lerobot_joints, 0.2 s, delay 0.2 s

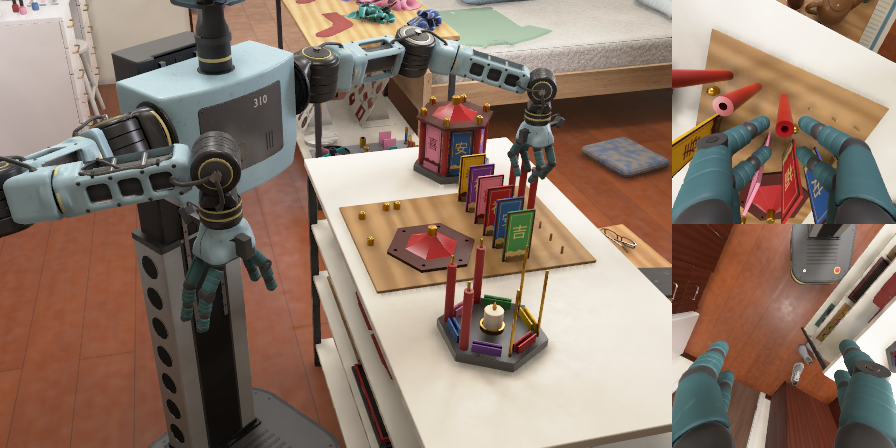R joints 118 72 -103 122 105 -97 -40, 386 -275 314, 0 0 -100, 0 100 0, 112, tips 19 -66 131, 19 66 131, -19 66 131, -19 -66 131. L joints 82 87 -99 57 -80 75 -45, 350 686 137, 0 0 -100, 97 -23 0, 28, tips 19 22 131, 19 -22 131, -19 -22 131, -19 21 131. Torso joints 733. Base. Camera 1118 -829 979, -58 63 -51, 74 68 -1
{"right_j1.pos": 118.3, "right_j2.pos": 72.3, "right_j3.pos": -102.8, "right_j4.pos": 122.3, "right_j5.pos": 104.8, "right_j6.pos": -97.5, "right_j7.pos": -39.9, "right_grip.pos": 100, "right_thumb_x.pos": 18.6, "right_thumb_y.pos": -65.8, "right_thumb_z.pos": 131.2, "right_index_x.pos": 18.6, "right_index_y.pos": 65.7, "right_index_z.pos": 131.2, "right_middle_x.pos": -18.6, "right_middle_y.pos": 65.7, "right_middle_z.pos": 131.2, "right_ring_x.pos": -18.6, "right_ring_y.pos": -65.7, "right_ring_z.pos": 131.2, "left_j1.pos": 81.6, "left_j2.pos": 87.1, "left_j3.pos": -99.0, "left_j4.pos": 56.8, "left_j5.pos": -80.5, "left_j6.pos": 75.0, "left_j7.pos": -44.6, "left_grip.pos": 25, "left_thumb_x.pos": 19.0, "left_thumb_y.pos": 22.3, "left_thumb_z.pos": 130.7, "left_index_x.pos": 18.6, "left_index_y.pos": -22.3, "left_index_z.pos": 131.1, "left_middle_x.pos": -18.6, "left_middle_y.pos": -21.8, "left_middle_z.pos": 130.8, "left_ring_x.pos": -18.6, "left_ring_y.pos": 21.4, "left_ring_z.pos": 130.5, "t1.pos": 733.5, "forward.pos": 0.0, "left.pos": 0.0, "turn_left.pos": 0.0}

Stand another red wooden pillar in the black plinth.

{"right_j1.pos": 118.3, "right_j2.pos": 72.2, "right_j3.pos": -102.8, "right_j4.pos": 122.3, "right_j5.pos": 104.8, "right_j6.pos": -97.5, "right_j7.pos": -39.9, "right_grip.pos": 100, "right_thumb_x.pos": 18.6, "right_thumb_y.pos": -65.8, "right_thumb_z.pos": 131.2, "right_index_x.pos": 18.6, "right_index_y.pos": 65.7, "right_index_z.pos": 131.2, "right_middle_x.pos": -18.6, "right_middle_y.pos": 65.7, "right_middle_z.pos": 131.2, "right_ring_x.pos": -18.6, "right_ring_y.pos": -65.7, "right_ring_z.pos": 131.2, "left_j1.pos": 81.7, "left_j2.pos": 87.3, "left_j3.pos": -98.9, "left_j4.pos": 57.4, "left_j5.pos": -80.7, "left_j6.pos": 75.2, "left_j7.pos": -44.3, "left_grip.pos": 25, "left_thumb_x.pos": 19.0, "left_thumb_y.pos": 22.4, "left_thumb_z.pos": 130.7, "left_index_x.pos": 18.6, "left_index_y.pos": -22.6, "left_index_z.pos": 131.1, "left_middle_x.pos": -18.6, "left_middle_y.pos": -22.1, "left_middle_z.pos": 130.8, "left_ring_x.pos": -18.6, "left_ring_y.pos": 21.6, "left_ring_z.pos": 130.5, "t1.pos": 733.5, "forward.pos": 0.0, "left.pos": 0.0, "turn_left.pos": 0.0}
